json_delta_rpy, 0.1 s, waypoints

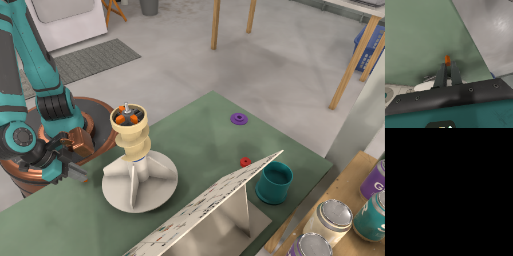R 544 -234 33, 33 41 -85, -77 63 1, 11. Base. Camera 1092 -475 724, -39 61 -69, 84 55 2

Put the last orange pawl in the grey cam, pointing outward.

{"arm": {"position": {"x": -0.3, "y": 3.9, "z": 41.3}, "rotation": {"roll": 0.0, "pitch": -0.2, "yaw": -4.8}, "grip": 0.09}, "base": {"forward": -0.5, "left": -0.4, "turn_left": 0.0}}
